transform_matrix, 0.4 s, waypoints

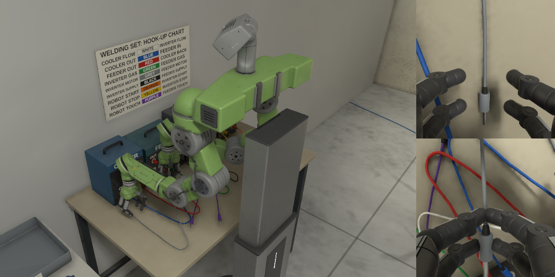R 378 52 175, 0 0 -100, 58 81 1, 0, tips 19 -4 146, 18 5 146, -18 12 145, -18 -13 145. L 439 226 58, -2 0 -100, 7 100 0, 41, tips 19 28 147, 18 -28 146, -18 -29 146, -18 29 147. Base. Camera -636 942 1227, 56 -64 -53, -75 -66 1
right matrix: -0.813 0.583 0.005 0.378 0.583 0.813 0.004 0.052 -0.001 0.006 -1.000 0.175; gripper: 0.000; thumb: 0.019 -0.004 0.146; index: 0.018 0.005 0.146; middle: -0.018 0.012 0.145; ring: -0.018 -0.013 0.145
left matrix: -0.998 0.066 -0.018 0.439 0.066 0.998 -0.002 0.226 0.018 -0.003 -1.000 0.058; gripper: 0.041; thumb: 0.019 0.028 0.147; index: 0.018 -0.028 0.146; middle: -0.018 -0.029 0.146; ring: -0.018 0.029 0.147
base: 0.000 0.000 0.000

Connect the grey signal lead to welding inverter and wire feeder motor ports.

right matrix: -0.813 0.583 0.004 0.380 0.583 0.813 0.005 0.052 0.000 0.006 -1.000 0.175; thumb: 0.019 0.023 0.128; index: 0.018 -0.033 0.118; middle: -0.018 -0.025 0.121; ring: -0.018 0.024 0.122
left matrix: -0.997 0.074 -0.035 0.458 0.074 0.997 0.005 0.224 0.035 0.002 -0.999 0.013; gripper: 0.023; thumb: 0.019 0.018 0.145; index: 0.018 -0.016 0.143; middle: -0.018 -0.016 0.143; ring: -0.018 0.015 0.144
